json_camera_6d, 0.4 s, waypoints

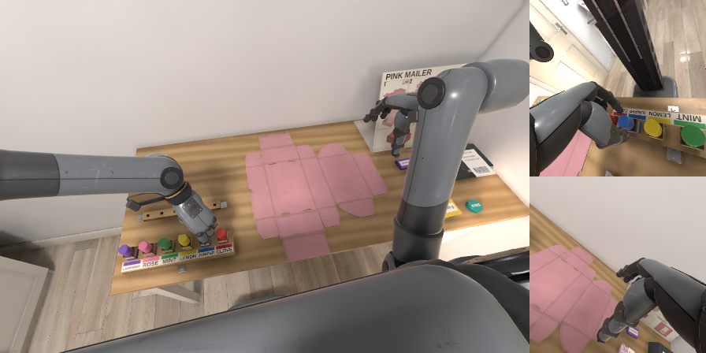R 290 -105 540, 0 56 83, -21 -81 54, 96, tips 17 -13 122, 29 106 123, 6 107 125, -18 107 121. L -180 155 622, -8 52 85, -77 -57 28, 18, tips 17 -23 124, 26 -70 125, 6 -44 74, -13 -40 66. Base. Camera 710, 0 -55 -83
{"right": {"position": [0.290, -0.105, 0.540], "rotation": [-0.977, 0.177, -0.119, -0.213, -0.813, 0.543], "gripper": 0.096, "thumb": [0.017, -0.013, 0.122], "index": [0.029, 0.106, 0.123], "middle": [0.006, 0.107, 0.125], "ring": [-0.018, 0.107, 0.121]}, "left": {"position": [-0.180, 0.155, 0.622], "rotation": [-0.632, 0.637, -0.441, -0.771, -0.573, 0.277], "gripper": 0.018, "thumb": [0.017, -0.023, 0.124], "index": [0.026, -0.070, 0.125], "middle": [0.006, -0.044, 0.074], "ring": [-0.013, -0.040, 0.066]}, "base": [0.000, 0.000, 0.000]}

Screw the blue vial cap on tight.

{"right": {"position": [0.290, -0.106, 0.540], "rotation": [-0.977, 0.177, -0.118, -0.213, -0.813, 0.542], "gripper": 0.096, "thumb": [0.017, -0.013, 0.122], "index": [0.029, 0.106, 0.124], "middle": [0.006, 0.107, 0.125], "ring": [-0.018, 0.107, 0.121]}, "left": {"position": [-0.184, 0.154, 0.623], "rotation": [0.019, 0.829, -0.558, -0.996, -0.032, -0.082], "gripper": 0.018, "thumb": [0.017, -0.022, 0.124], "index": [0.025, -0.070, 0.125], "middle": [0.006, -0.044, 0.074], "ring": [-0.013, -0.040, 0.066]}, "base": [0.000, 0.000, 0.000]}
